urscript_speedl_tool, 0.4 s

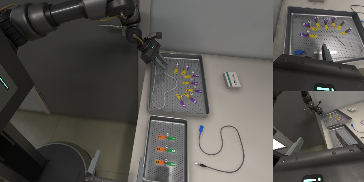R -49 570 204, 14 28 95, 99 6 -16, 110. L 128 724 710, 69 67 -27, -37 0 -93, 24. Camera 773, 0 79 61, 100 0 0

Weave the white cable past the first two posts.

speedl(in_tool([0.000, 0.000, 0.000, 0.00, 0.00, 0.00]), a=5) # right
rq_move(0) # right
speedl(in_tool([-0.041, 0.002, 0.035, -0.05, 0.00, 0.04]), a=5) # left
rq_move(199) # left
